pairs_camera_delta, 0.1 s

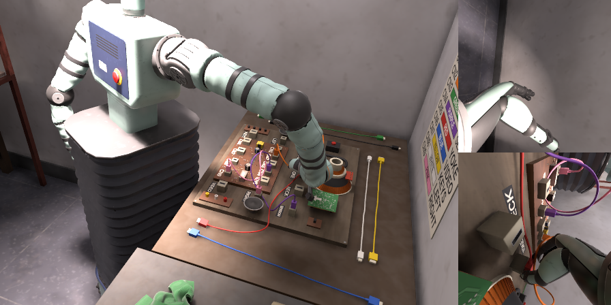R 251 59 1283, 48 17 86, -77 -39 50, 13, tips 12 21 105, 13 56 105, 5 37 62. L -460 -46 1632, 72 -61 33, 22 -24 -94, 81, tips 13 10 103, 18 -89 104, 3 -90 105. Base. Camera 1613, 4 -82 -56

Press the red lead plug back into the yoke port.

R: position x=+0 y=+0 z=+0 grip=-1 thumb thumb_x=+0 thumb_y=-2 thumb_z=+0 index index_x=+0 index_y=-5 index_z=+0 middle middle_x=+0 middle_y=+0 middle_z=+0 | L: position x=+0 y=+0 z=+0 rotation rx=-0.1 ry=+0.0 rz=+0.0 thumb thumb_x=+0 thumb_y=+0 thumb_z=+0 index index_x=+0 index_y=+0 index_z=+0 middle middle_x=+0 middle_y=+0 middle_z=+0 | base forward=+0 left=+0 turn_left=+0.0
